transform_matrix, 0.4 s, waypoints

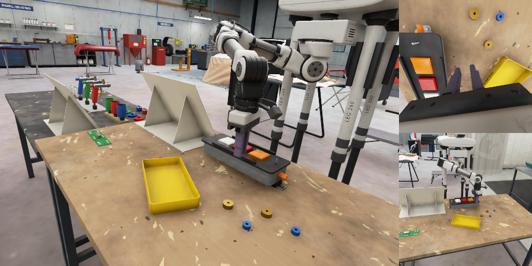R 726 82 129, 1 0 -100, 96 27 1, 22. Base. Camera 1220 461 407, -62 -70 -36, -76 65 6
matrix: -0.272 0.962 0.008 0.726 0.962 0.272 -0.002 0.082 -0.004 0.008 -1.000 0.129; gripper: 0.022
base: 0.000 0.000 0.000

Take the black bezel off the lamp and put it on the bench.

matrix: -0.064 0.998 0.004 0.669 0.998 0.064 -0.001 0.011 -0.001 0.004 -1.000 0.122
